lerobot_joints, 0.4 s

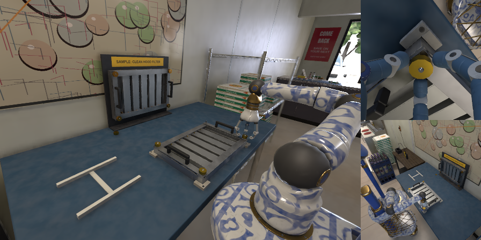R joints 111 72 95 110 -71 88 -108, 304 -347 918, 1 1 -100, -30 95 0, 31, tips 0 -24 147, 20 12 147, -20 11 147. Torso joints 502. Base. Camera 73 455 1301, 59 -70 -39, -74 -66 7
{"j1.pos": 111.0, "j2.pos": 72.4, "j3.pos": 94.9, "j4.pos": 110.1, "j5.pos": -71.4, "j6.pos": 88.2, "j7.pos": -108.1, "grip.pos": 22, "thumb_x.pos": 0.0, "thumb_y.pos": -23.8, "thumb_z.pos": 146.6, "index_x.pos": 20.3, "index_y.pos": 12.0, "index_z.pos": 147.1, "middle_x.pos": -20.1, "middle_y.pos": 11.0, "middle_z.pos": 146.6, "t1.pos": 502.2, "forward.pos": 0.0, "left.pos": 0.0, "turn_left.pos": 0.0}

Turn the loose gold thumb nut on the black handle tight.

{"j1.pos": 110.4, "j2.pos": 75.5, "j3.pos": 97.0, "j4.pos": 109.9, "j5.pos": -73.5, "j6.pos": 91.5, "j7.pos": -143.2, "grip.pos": 8, "thumb_x.pos": 0.0, "thumb_y.pos": -16.6, "thumb_z.pos": 145.5, "index_x.pos": 13.5, "index_y.pos": 8.0, "index_z.pos": 145.5, "middle_x.pos": -12.7, "middle_y.pos": 7.3, "middle_z.pos": 145.2, "t1.pos": 502.6, "forward.pos": 0.0, "left.pos": 0.1, "turn_left.pos": 0.0}
